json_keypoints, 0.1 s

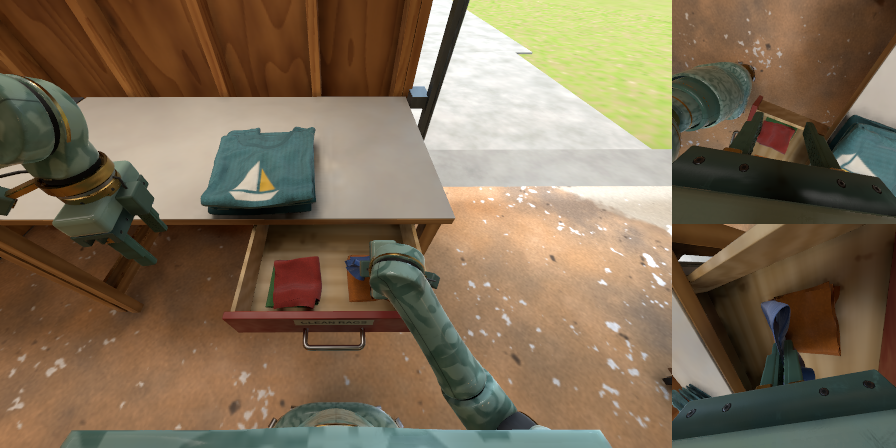R 446 -94 784, 51 1 -86, -86 0 -51, 4. L 392 303 971, 0 0 -100, 98 18 0, 56. Base. Head 0 52. Camera 171 0 1296, 62 0 -78, 0 -100 0
{"right": {"points": [384.9, -94.3, 887.2, 456.2, -93.6, 789.9, 435.9, -93.6, 777.9]}, "left": {"points": [391.2, 303.1, 1091.5, 429.1, 309.9, 971.6, 354.0, 296.2, 971.4]}, "base": [0.0, 0.0, 0.000], "head": [-0.001, 0.900]}

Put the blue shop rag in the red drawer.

{"right": {"points": [382.6, -93.4, 883.7, 443.7, -93.2, 779.9, 424.4, -93.0, 770.7]}, "left": {"points": [391.5, 303.1, 1091.4, 429.4, 309.9, 971.5, 354.2, 296.2, 971.3]}, "base": [0.2, 0.0, 0.000]}
